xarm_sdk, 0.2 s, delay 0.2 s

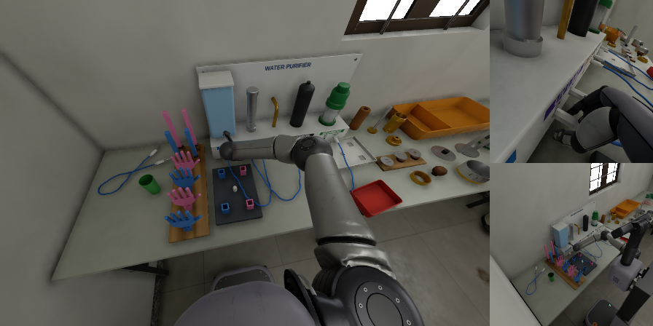R 614 -130 32, 49 0 -87, 0 -100 0, 12, tips 13 23 104, 13 57 105, 5 37 59, -8 33 53. Base. Head -11 53. Camera 124 -14 624, 59 -12 -80, -19 -98 0
arm.set_servo_cartesian([614.1, -130.0, 32.1, 179.9, -29.5, -0.2])
arm.set_gripper_position(126)
arm.move_thumb(12.5, 22.5, 104.3)
arm.move_index(12.9, 56.8, 105.3)
arm.move_middle(5.3, 37.2, 59.0)
arm.move_ring(-8.3, 32.8, 53.4)
base.move(0.0, 0.0, 0.0)
head.move(-11.1, 53.0)

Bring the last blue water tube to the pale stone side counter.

arm.set_servo_cartesian([577.6, -126.7, 88.8, 179.6, -27.8, 4.5])
arm.set_gripper_position(159)
arm.move_thumb(12.2, 19.9, 104.1)
arm.move_index(12.4, 58.6, 105.3)
arm.move_middle(5.3, 37.0, 62.4)
arm.move_ring(-8.3, 34.1, 56.1)
base.move(0.1, 0.0, 0.0)
